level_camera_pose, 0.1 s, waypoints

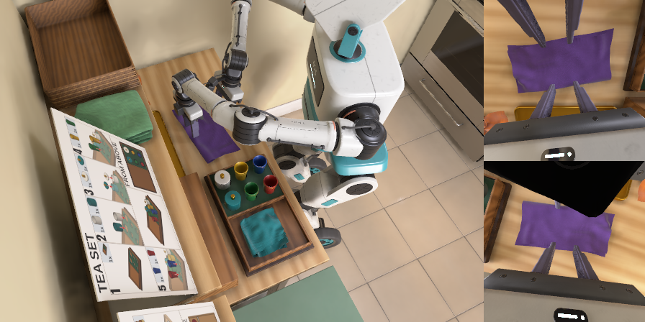R -60 1176 863, -26 95 -16, -53 0 85, 45. L -155 1178 802, 0 100 0, 53 0 -85, 46. Base. Camera 1230, 2 87 49, 100 -3 0
R485794466474595484447500585045 L461794450500600500553500415046 B500500500

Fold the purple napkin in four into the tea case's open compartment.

R485795466475596484448501585045 L461795451500600500552500414046
